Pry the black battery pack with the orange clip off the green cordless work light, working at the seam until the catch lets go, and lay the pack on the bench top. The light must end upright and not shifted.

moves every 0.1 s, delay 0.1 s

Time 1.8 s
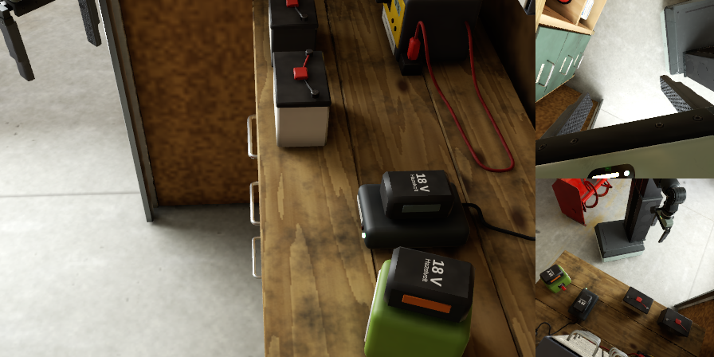C546 R419641447500600500434500425110e404574427

hold
R508500497500500498500
R521500493500499495500
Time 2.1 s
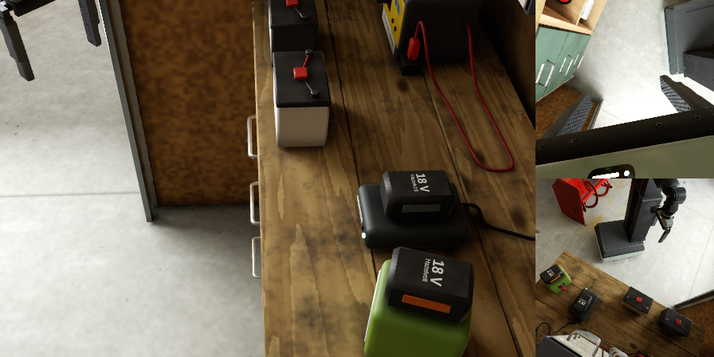C546 R420641447500600500434500425110e404574427

R535499488500499493500
R546498484500498490500
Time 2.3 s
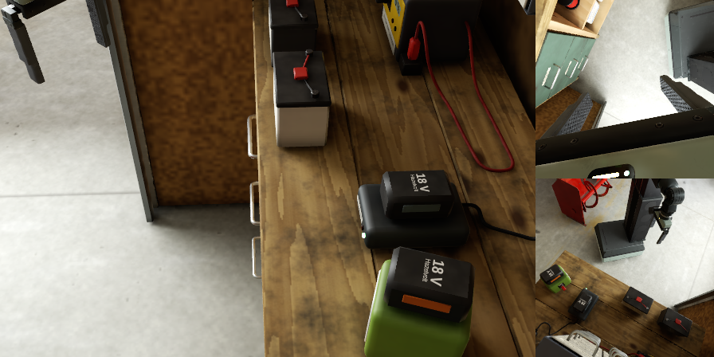C546 R428641445506600500435504425110e407574425

R550497480500498489500
R551496478499497488500
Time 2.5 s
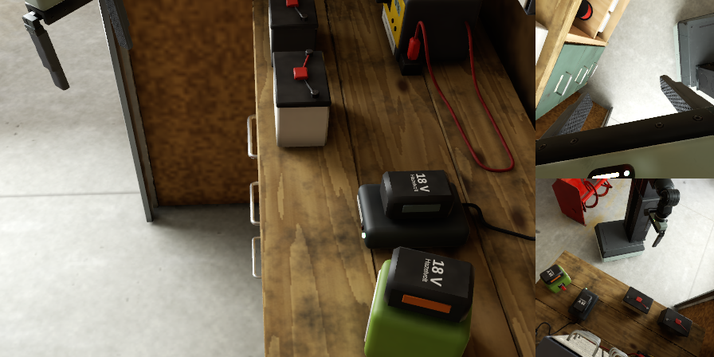C546 R438640441514599501436509423110e412574422

R550494477498497488500
R550493475498497488500
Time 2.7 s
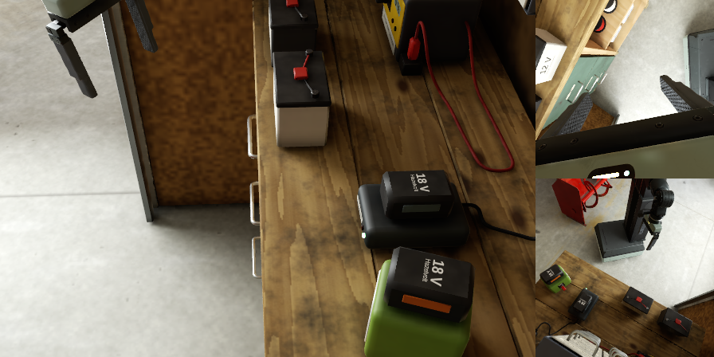C546 R449639436522598500439514422110e417574419

R549492474497497488500
R548491472496497488500
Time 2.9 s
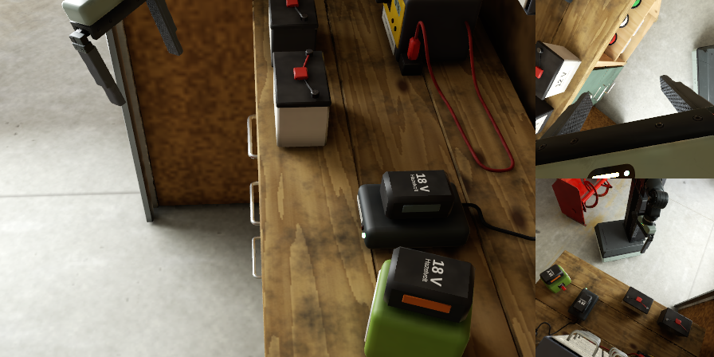C546 R457638433528596500441517421110e419574417

R547490471496497488500
R545489470495497488500
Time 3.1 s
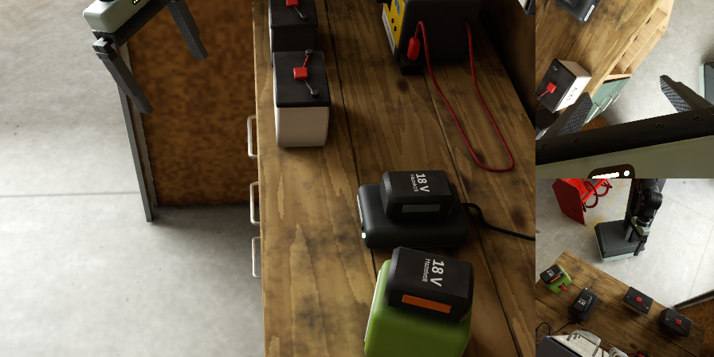C546 R468636427536593498445520419110e424574413

R544488468495497489500
R544487467494497489500
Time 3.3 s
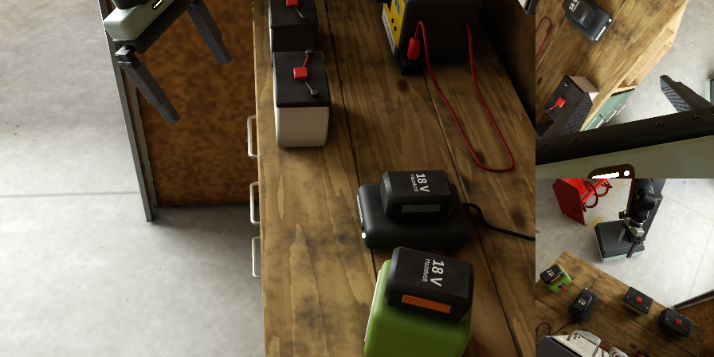C546 R480634419545589496449522417110e430574407

R543486466494496489500
R541485466493496489500
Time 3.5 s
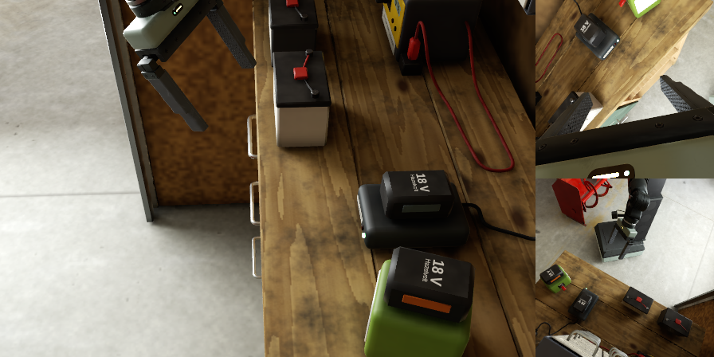C546 R489631412552585494453522414110e434574402

R540484464492496489500
R539483463492496489500
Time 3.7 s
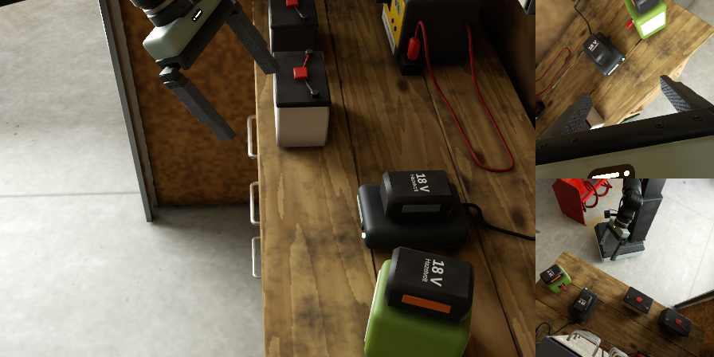C546 R498628405558581491457521412110e438574398

R537482462491496489500
R536481461490497490500
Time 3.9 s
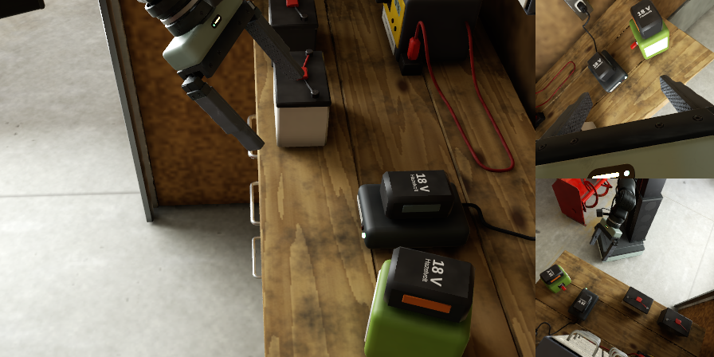C546 R505625399563577489461519410110e440574395

R535481461490497490500
R534480460490496490500
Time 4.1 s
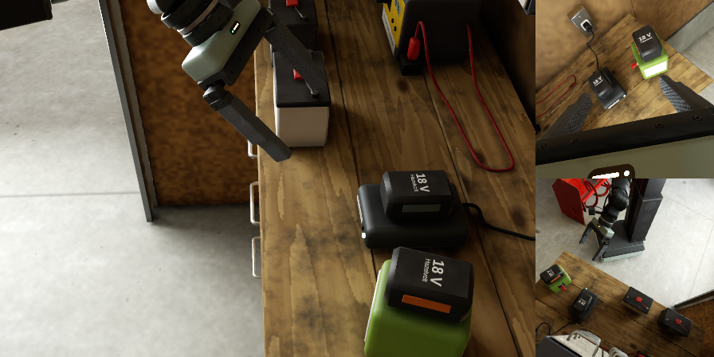C546 R514621389569570485465515407110e446574388

R532479459489496491500
R531478458488496491500
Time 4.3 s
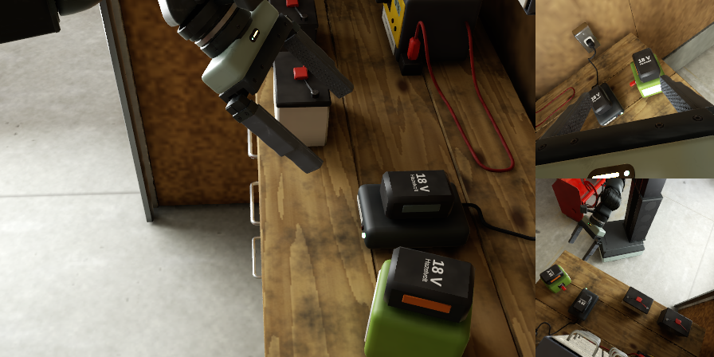C546 R522617381574564482469510406110e449574382

R526480463489496492500
R520484470491497494500
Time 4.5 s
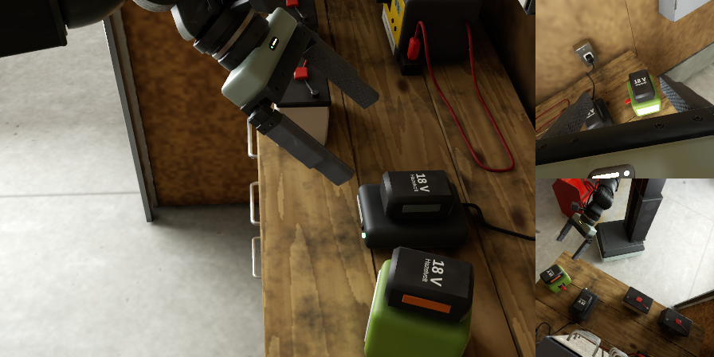C546 R527614374578560480471505404110e451574379

R512489481494499496500
R505494493
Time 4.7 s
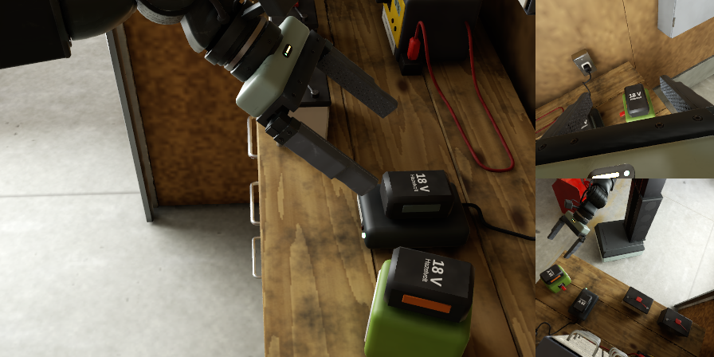C546 R531611368580555478474500404110e454574374

hold
hold
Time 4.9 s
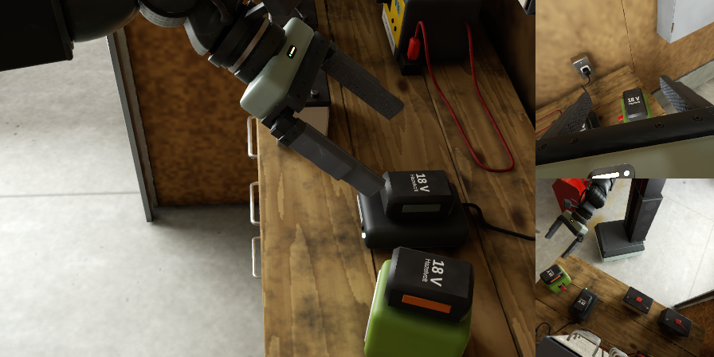C546 R531610368581554478473500404110e454574374

hold
R500501499
R500505499e499505499
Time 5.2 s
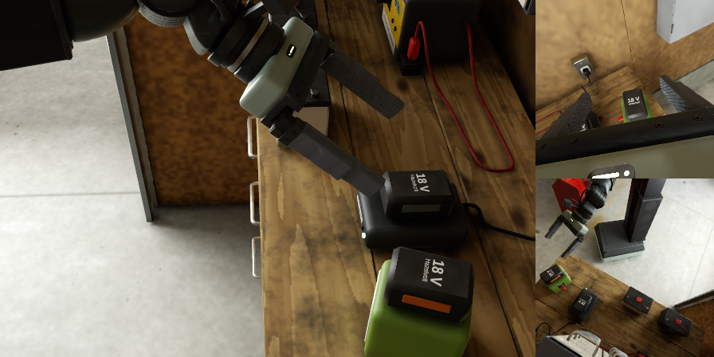C546 R531610368581554478473500404110e454574374

R500511500e499512499
R500517501e499518500
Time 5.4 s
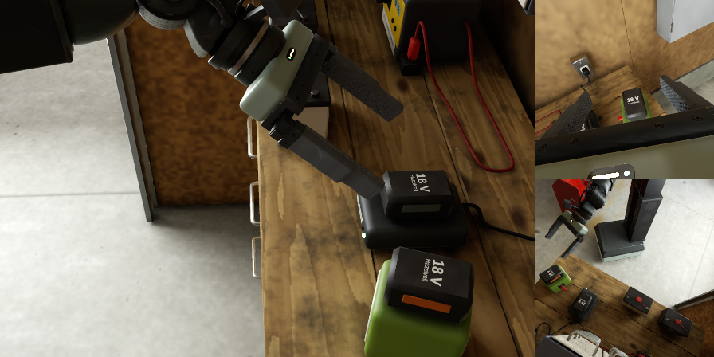C546 R531613368581554478473500404110e454576374

R500521500e500520499
R500525500e501522499
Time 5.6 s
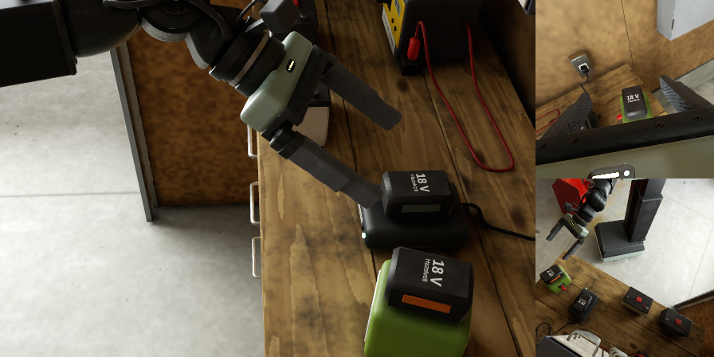C546 R531617368581554478473500404110e454580374

R500528500e502522499
R500527500e501522499
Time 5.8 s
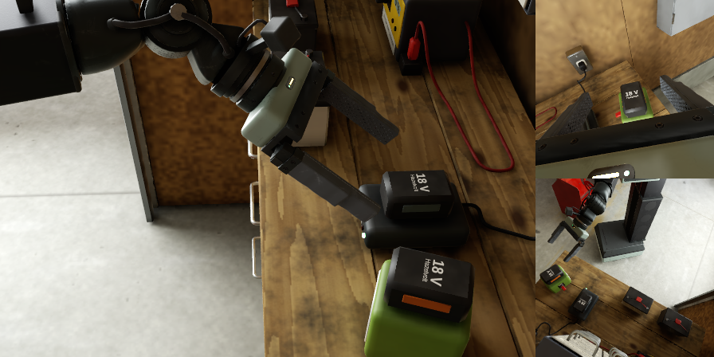C546 R531621368580555478473500404110e454583374

R500526500e501522499
R499525500e500522499
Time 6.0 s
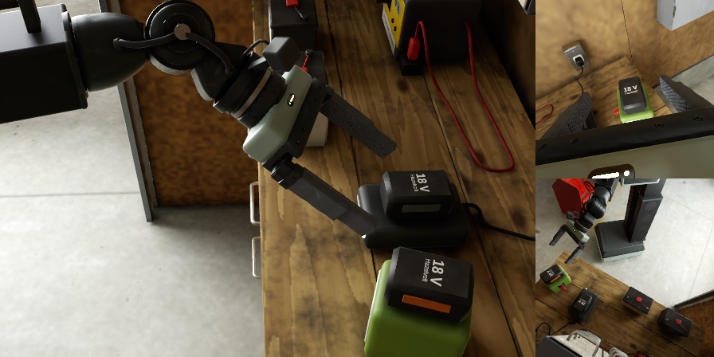C546 R531628368580556478473500404110e454590374

R500526500e500522499
R500525500e500522499
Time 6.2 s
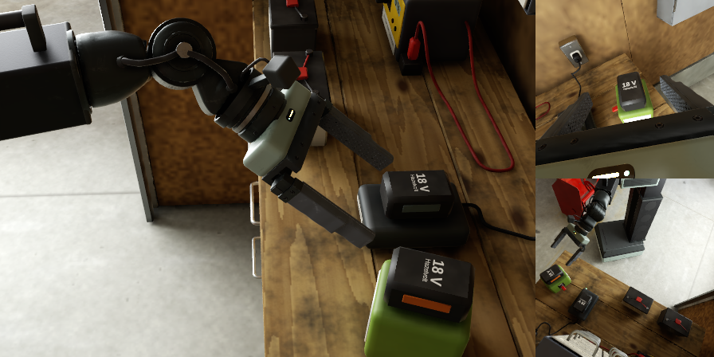C546 R531632368580556478473500404110e454593374

R500524500e500522499
R500524500e499522499
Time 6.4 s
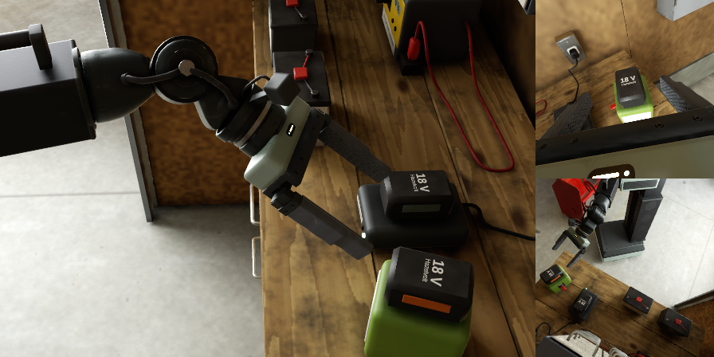C546 R531637368580556478473500404110e454598374

R500525500e500522499
R500524500e500522499
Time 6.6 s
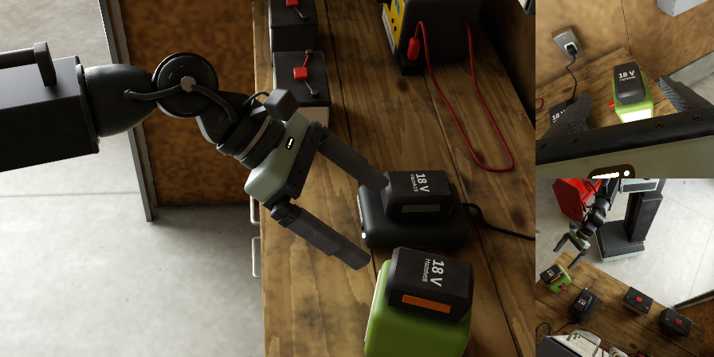C546 R531642368580556478473500404110e454603374

R500524500e500522499
R500525500e500522499
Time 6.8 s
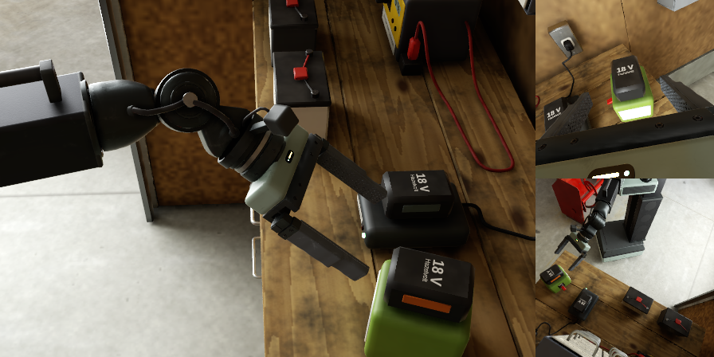C546 R531648368580556478473500404110e454610374

R500526500e500522499
R500525500e500522499
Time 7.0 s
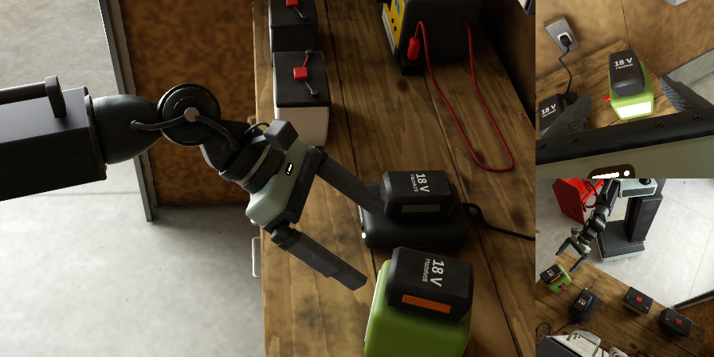C546 R531653368580556478473500404110e454615374

R500524500e499522499
R500521500e498522500
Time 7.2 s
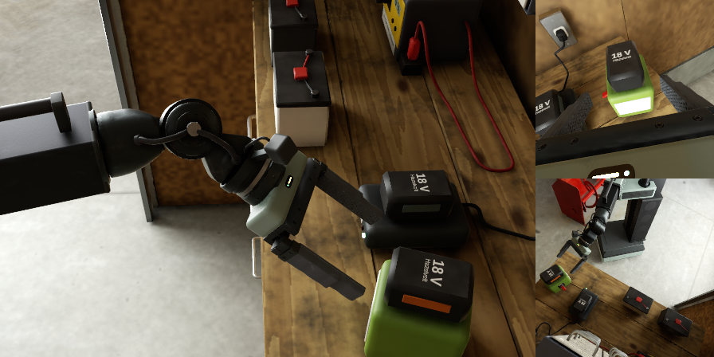C546 R531657368580556478473500404110e454618374

R499515500e497519500
R499509500e498512500
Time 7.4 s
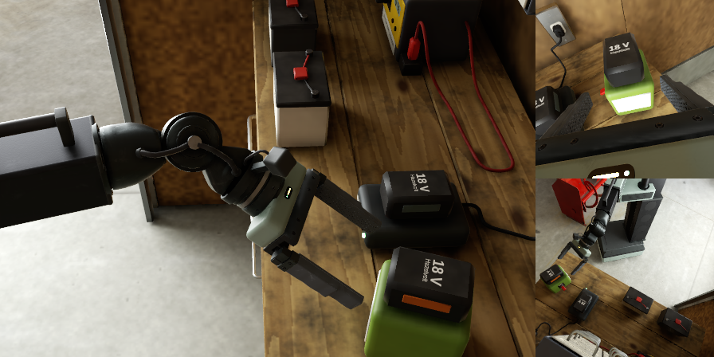C546 R531661368581555478473500404110e454625374

hold
hold
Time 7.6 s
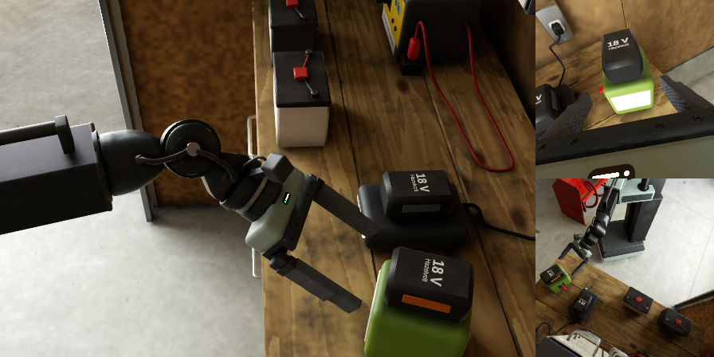C546 R531662368581554478473500404110e453626374

R502499500
R509500497
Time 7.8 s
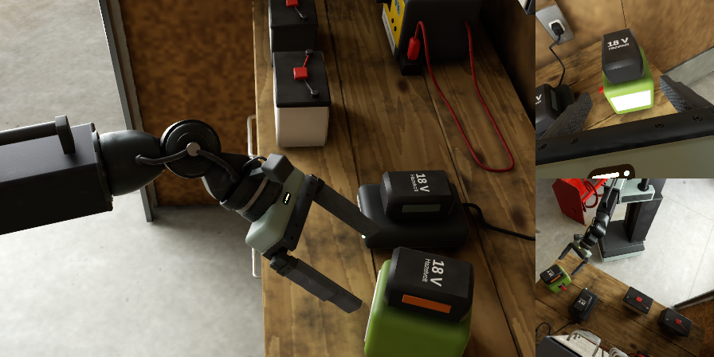C546 R531662368581554478473500404110e454626374

R517500494500500500496
R525499491500499499500
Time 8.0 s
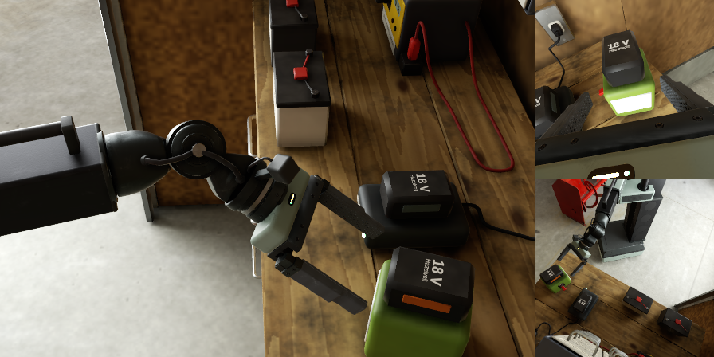C546 R535662367581554477473500404110e457626373

R531498489500499499469
R533498487
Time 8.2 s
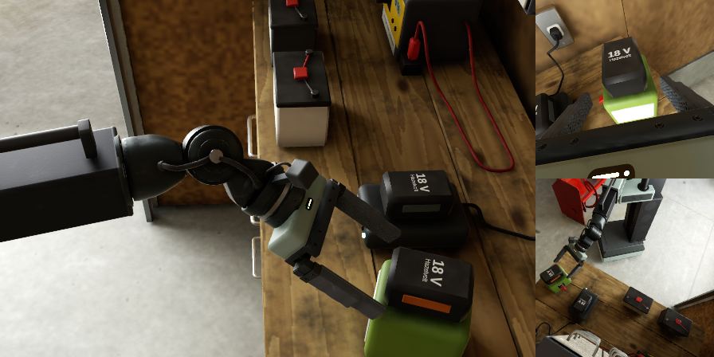C546 R541662365581554478474500403090e463626371

R532498487499500499486
R526501490500500501500
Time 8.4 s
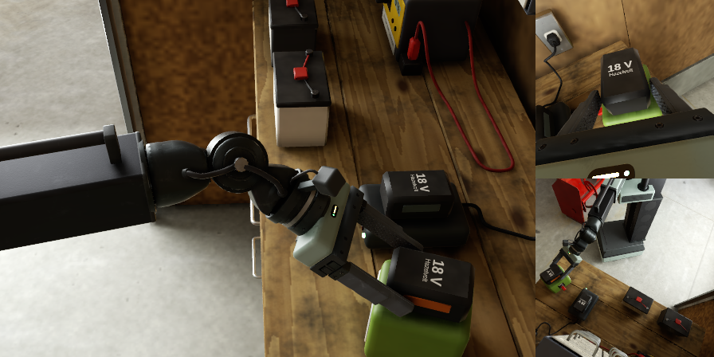C546 R549662362581554478474500403076e470626369

R519506493501500503500
R511508496502500504500
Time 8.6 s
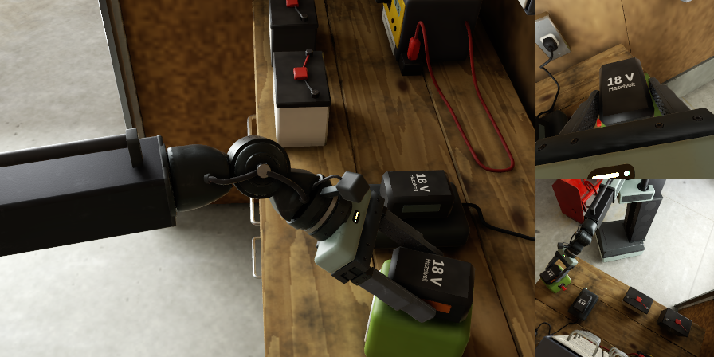C546 R552663361581555478474500404076e473626369

R505507499501499503500
R501506500501500503500
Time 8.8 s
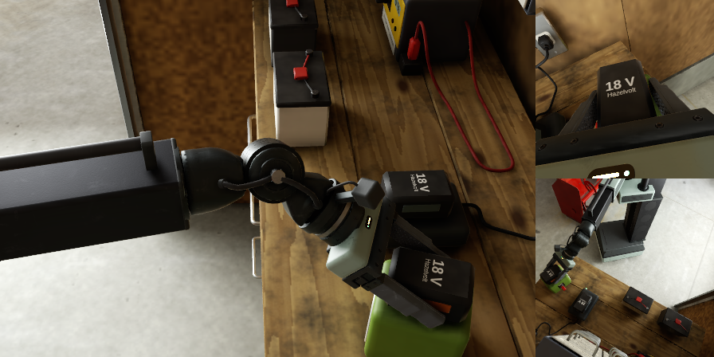C546 R554664360579557479474500403076e477626368

R500505500
hold
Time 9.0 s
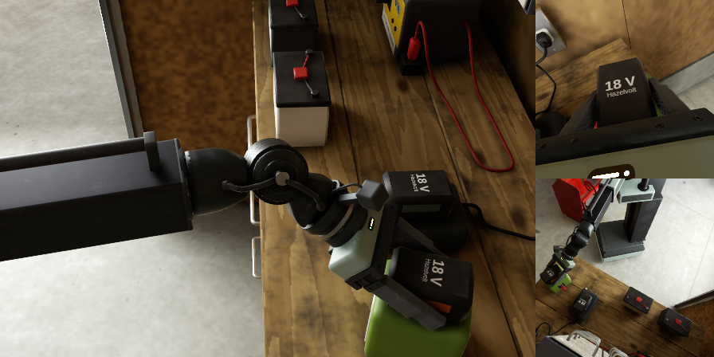C546 R554665360578559479474500403076e478626367

R501503499500500501500
R501503499
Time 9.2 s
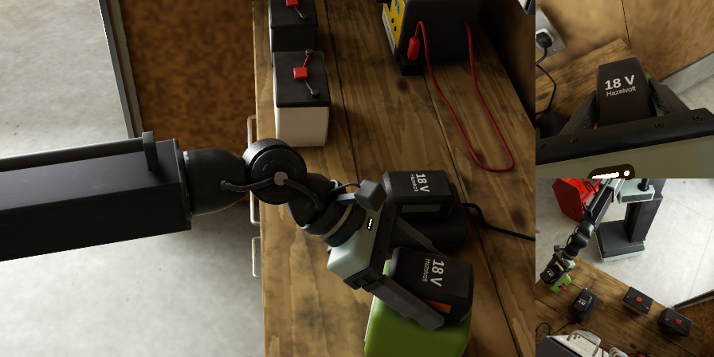C546 R554665360579558479474500403076e478626367

hold
R501503500500500502496
hold
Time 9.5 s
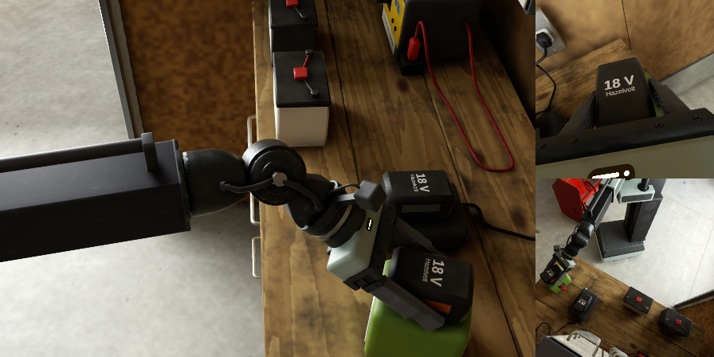C546 R554665360579558479474500403076e478626367

hold
hold
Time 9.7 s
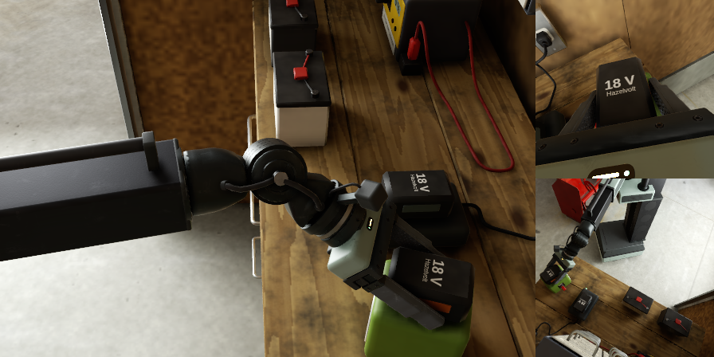C546 R554665360578559479474500403076e478626367

R501503499500500501496
hold
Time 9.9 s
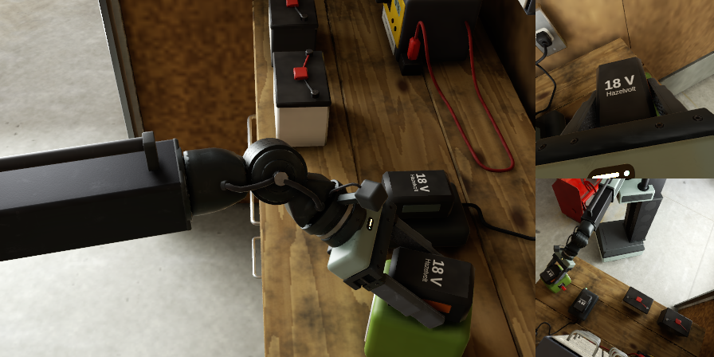C546 R554665360578559479474500403067e478626367

R501503500500500501496
hold
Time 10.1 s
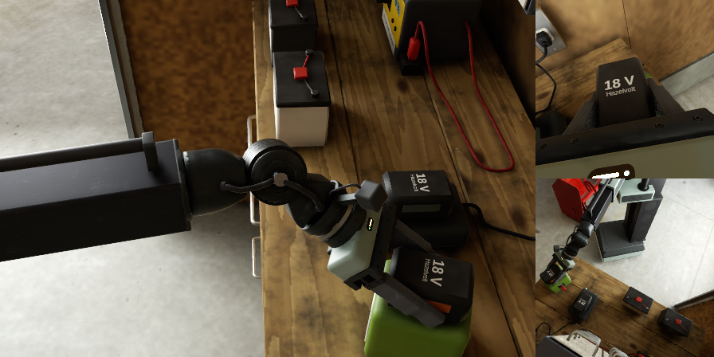C546 R554665360578559479475500403068e478626367

R501503499500501501496
hold
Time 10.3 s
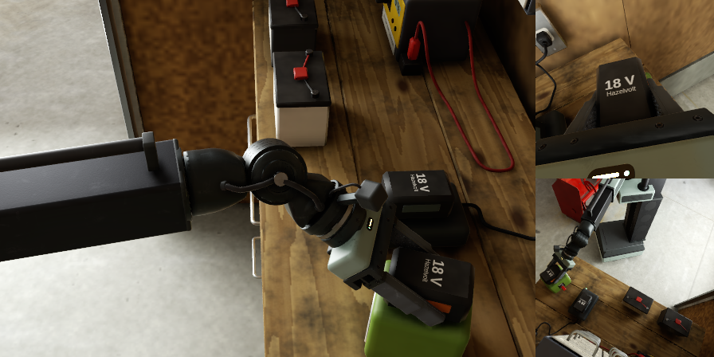C546 R554665360578559479474500403066e478626367

hold
R501503500498500502500
R501503500496500502500
R501503500494500503500
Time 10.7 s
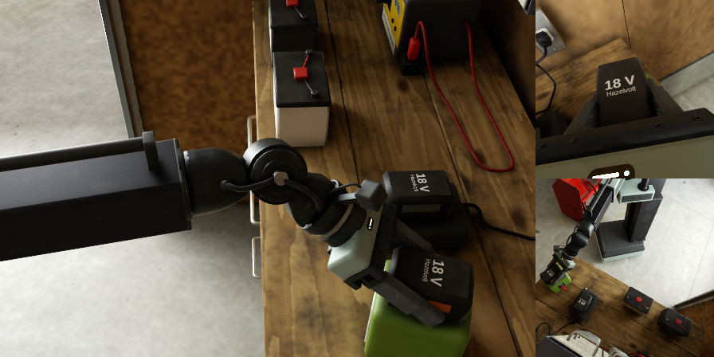C546 R554665360578559479474499403066e478626368

R501503500492500504500
R501503500491500504500
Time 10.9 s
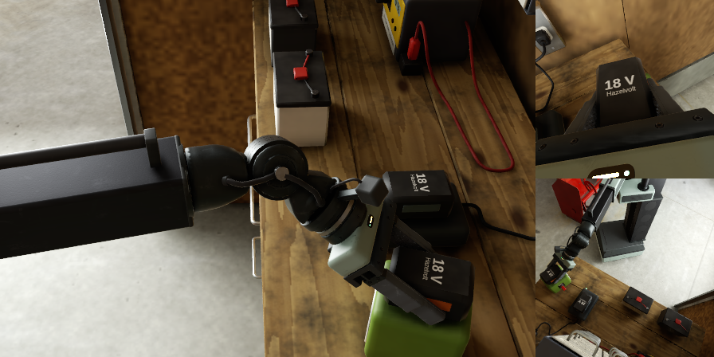C546 R554664360578558476474495404066e478626369

R501502500491500504500
R502501500492500503500
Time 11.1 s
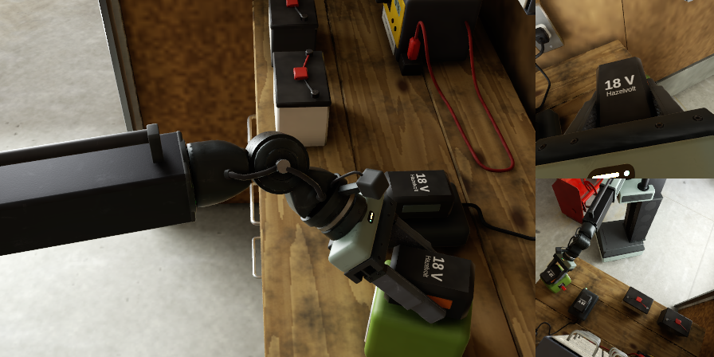C546 R554664360577558474474491404066e479626370

R502499500493500502500
R502495499494500499500
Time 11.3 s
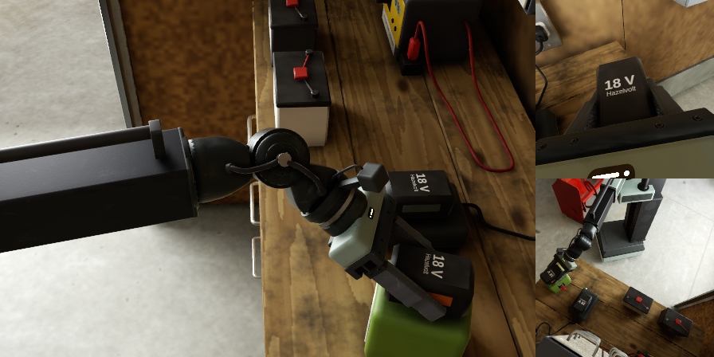C546 R554664361577557471474486404066e479626373

R502490499496500496500
R502486499499500493500
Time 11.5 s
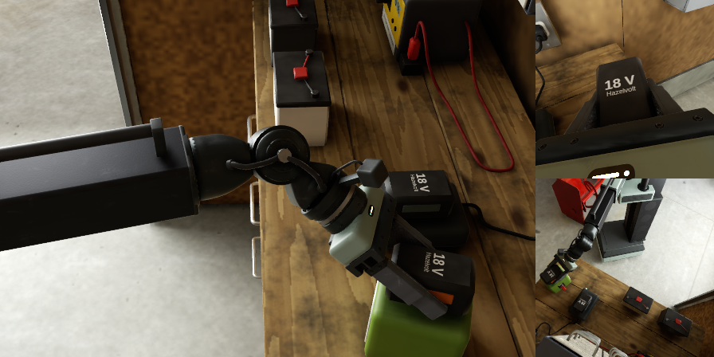C546 R555662360578554469474483405066e478626373

R500486500502500492500
R500488500503500493500
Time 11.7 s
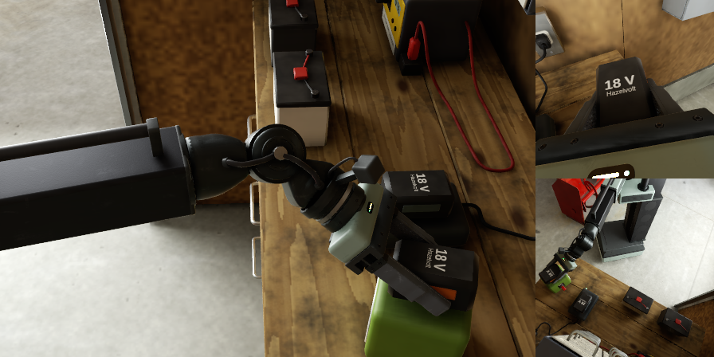C546 R555659360581550470473486405066e477626373

R499490499502500495500
R499494499501499497500
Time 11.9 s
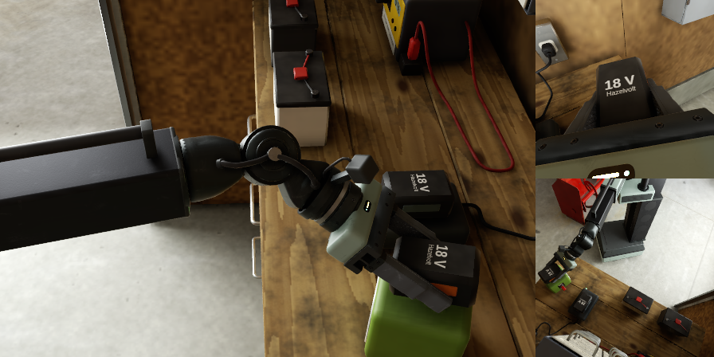C546 R555658360583547471472489405066e475626372

hold
hold
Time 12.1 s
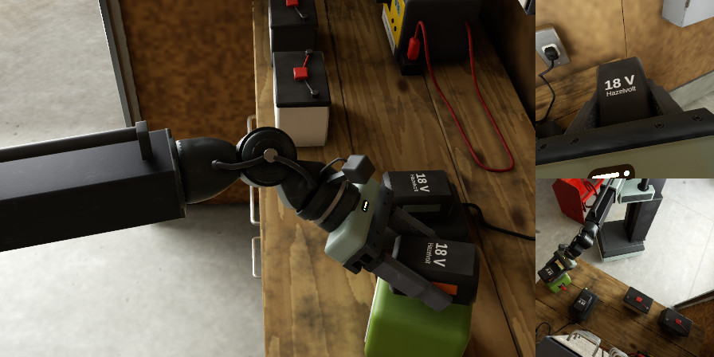C546 R555657360584547472473490404066e475626371

hold
R491499507501500499492
R481499516502500499500
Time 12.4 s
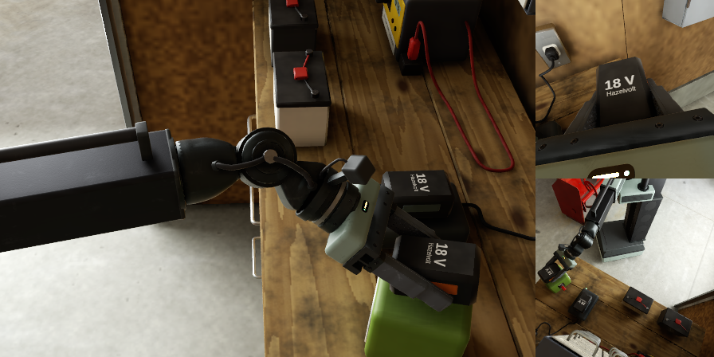C546 R555657360584547472473490404066e474626372

R469498525505500498500
R462498531507499497500
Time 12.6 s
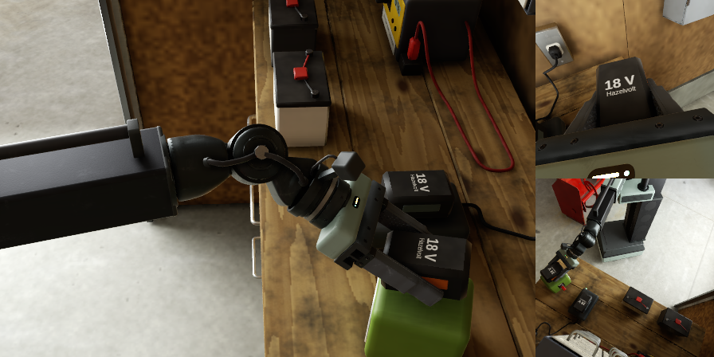C546 R549657364584546473473492404066e467626375

R459499533506499498500
R460504533504499501500
